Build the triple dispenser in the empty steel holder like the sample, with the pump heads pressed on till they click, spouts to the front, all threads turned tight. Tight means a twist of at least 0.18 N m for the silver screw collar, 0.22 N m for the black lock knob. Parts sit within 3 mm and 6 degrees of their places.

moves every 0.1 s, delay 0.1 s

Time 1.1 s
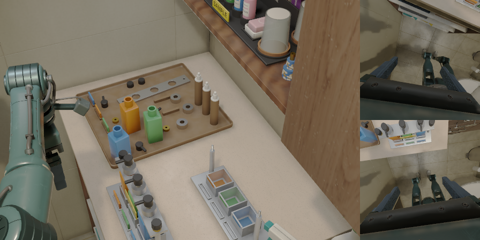C543 R434682409500600499548500412110e446638335 L374699459499600500548500412110e302636480

hold
B500501498
B499503493
B498506485
B497509476
B496512468
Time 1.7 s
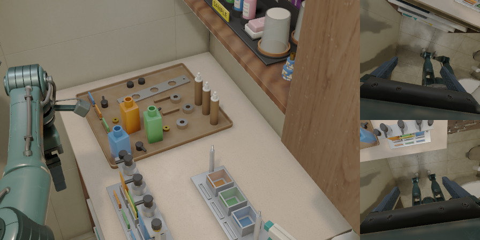C543 R434682408500600499546500411110e445638334 L375699459499600500546500411110e304636481

B496515461
B495518455
B494521448
B494523442
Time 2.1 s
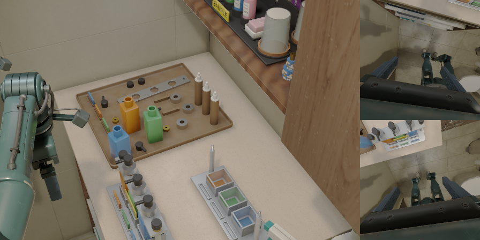C543 R435682402500600500537500407110e437638327 L381699459499600500536500407110e313636489

B494525436
B493527430
B492529426
B492531423
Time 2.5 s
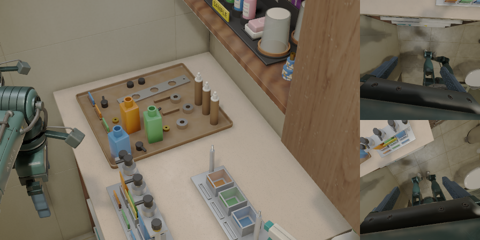C543 R434682392500600500519500402110e423638319 L392699459499600500519500402110e330636500

B492532418
B492533416
B492534415
B492535413
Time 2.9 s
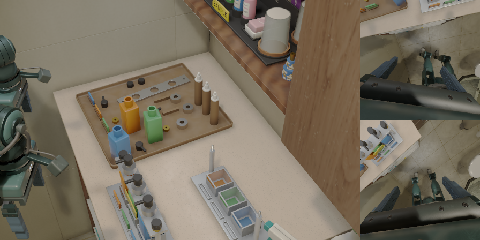C543 R430682381500600500496500400110e402638311 L404699455499600500496500400110e354636510

B492534413
B492534414
B492534414
B492533415
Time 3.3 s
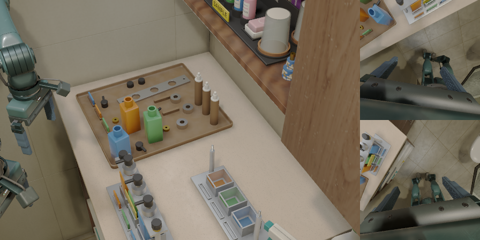C543 R423682370499600500471500404110e378638310 L417699448499600500471500404110e381636513

B492532417
B492531421
B492530425
B493528430
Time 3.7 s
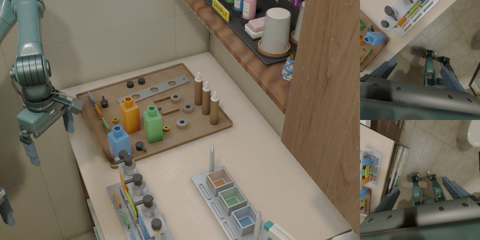C543 R413682361499600500449500414110e356638313 L426699438499600501449500414110e408636510

B493526434
B494523441
B494520447
B495518453
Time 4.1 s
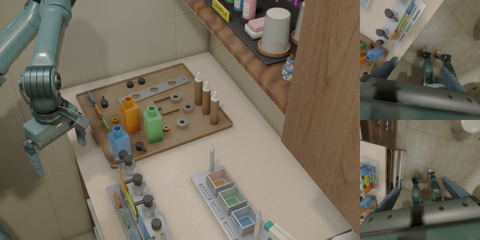C543 R405682356499600500434500425110e339638320 L432699429499600501433500425110e428636504

B495516460
B496513467
B497510475
B498506483
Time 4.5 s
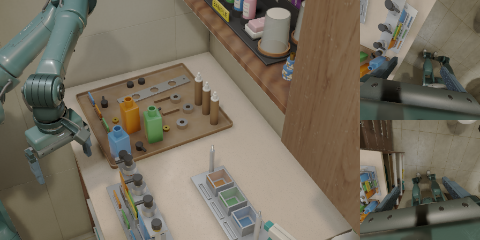C543 R399682354499600500425500434110e330638326 L435699423499600501425500434110e440636497

B499503491
B500503497
B503508500
B505516500
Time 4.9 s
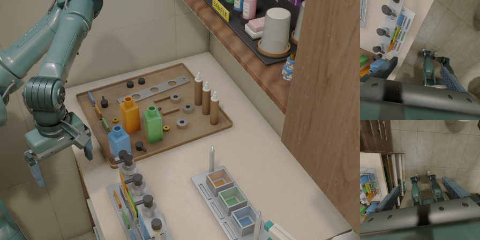C543 R397682353499600500423500437110e327638327 L436699421499600501423500437110e443636496

B507524500
B509530500
B510532500
B509531500
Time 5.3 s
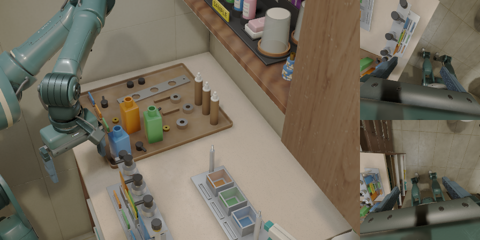C543 R406682357499600500423500436110e336638331 L444699425500600501423500437110e451636499

B508527499
B506521499
B504512500
hold
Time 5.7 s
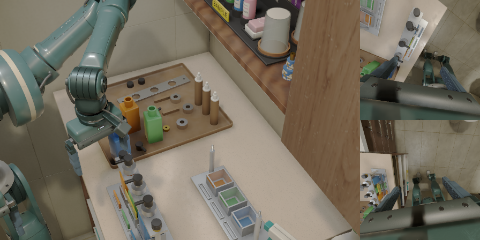C543 R417682361499600500423499437110e347638336 L456699429499600500423500437110e463636503

hold
hold
hold
hold
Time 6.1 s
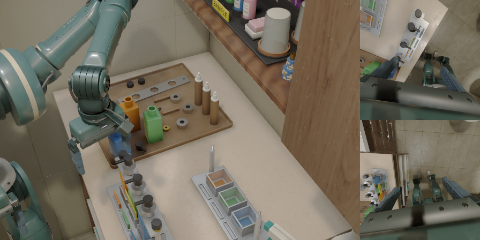C543 R418682361499600500423500437110e348638336 L456699430499600501423500437110e463636504

hold
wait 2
L500500500
L498500499499499501500
L494500497498498503500
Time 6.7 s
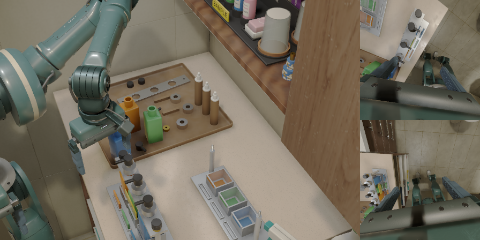C543 R418682361499600500423500437110e348638336 L456699430499600501423500437110e463636504

L491499495497497505500e498498501
L488499494496495507500e496496501
L485498492495494508500e496496502
L481497490495492510500e498498502
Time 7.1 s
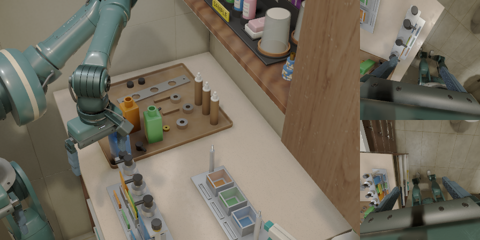C543 R418682361499600500423500437110e348638336 L453699428493600496426492433110e463635504

L479495488494491512500e496497503
L477493486492489514500e495497504
L476490484491487515500e494497505
L476487481491484517500e494497505
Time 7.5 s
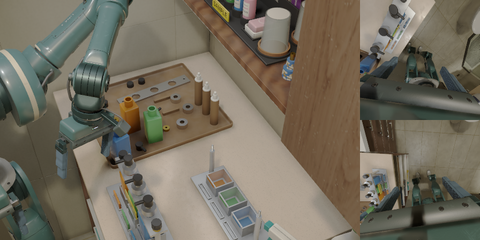C543 R418682361499600500423500437110e348638336 L445697423478597486438475426110e461634505

L477483479491482519500e493497505
L478479476491480521500e493496506
L481475474490478522500e492496507
L485471472490475524500e492497508
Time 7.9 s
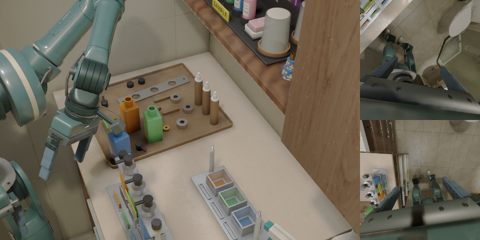C543 R418682361499600500423500437110e348638336 L435690414460585466468452418110e458632507

L492468471490473525500e491497508
L499465471490471527500e490497508
L507463471490468528500e489497509
L517462473491466530500e489498510
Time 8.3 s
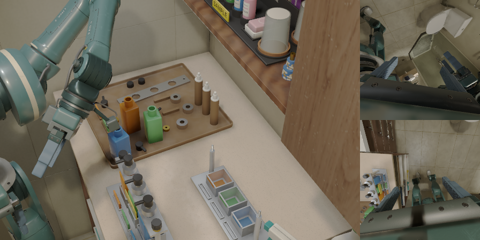C543 R418682361499600500423500437110e348638336 L431677402452562438520439423110e454630511

L527462476492465531500e488498510
L538464481492463533500e487498511
L546469488492461534500e487499511
L551475496493460537500e487499512
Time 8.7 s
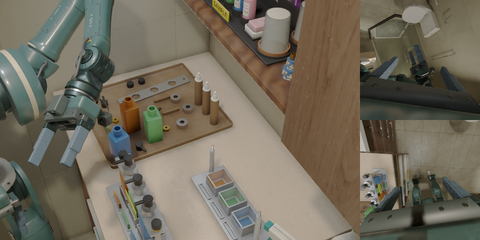C543 R418682361499600500423500437110e348638336 L442662392470535411577454456110e449629514

L549481503495461542500
L538489507496465550500
L526495507495469557500
L518500508493472560500
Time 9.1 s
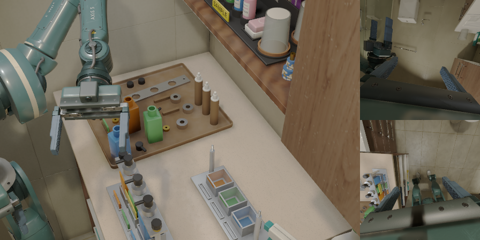C543 R418682361499600500423500436110e348638336 L461654392507522403599510509110e443628519

L515504510493472561500
L513509513492472561500
L511512514492471560500e489497504
L510516517491470559500e489497504
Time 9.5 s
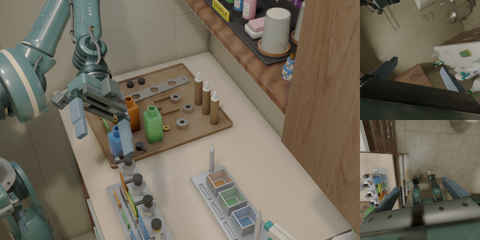C543 R418682361499600500423500437110e348638336 L468655397526528407546581537110e439626520

L513518523491467554500e488498506
L522518533491463549500e490507512
L533516544491460542500e492515517
L537517552490458536500e493521520
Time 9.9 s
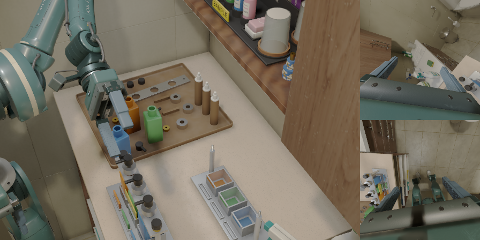C543 R418682361499600500423500437110e348638336 L474662406541543419458587525110e435627523

L533519555489457533500e494523520
L525521555489458531500e496524516
L519522553489459530500e497523515
L513523551489460528500e499524513
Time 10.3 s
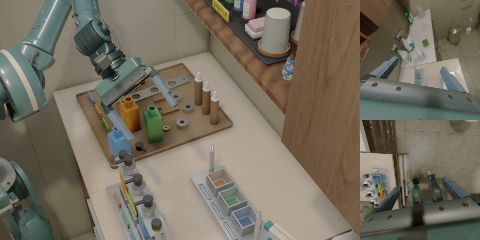C543 R418682361499600500423500436110e348638336 L487670429558558443421555475110e432637532

L507524548490461526500e500523511
L501524545491462524500e501522510
L497524542492463522500e502521508
L495523538493465520500e502520507
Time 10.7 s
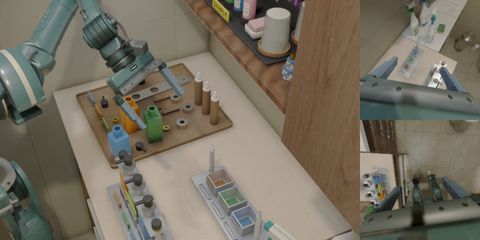C543 R418682361499600500423500437110e348638336 L490680448558574466435518427110e432647537

L492521535495468518500e503520505
L490519532496470517500e504519504
L489517528497471515500e504516504
L488515525498474513500e504515502
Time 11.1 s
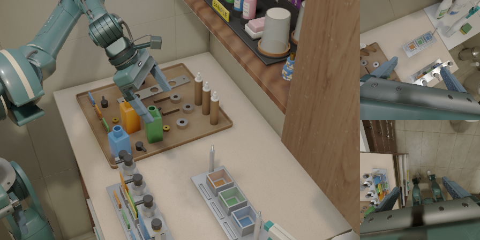C543 R418682361499600500423500437110e348638336 L486688463548586485474498404110e432655540

L488513522499476511500e504515502
L488511519500478510500e505515502
L489510517501481509500e505511500
L490507515501484507500e503510500
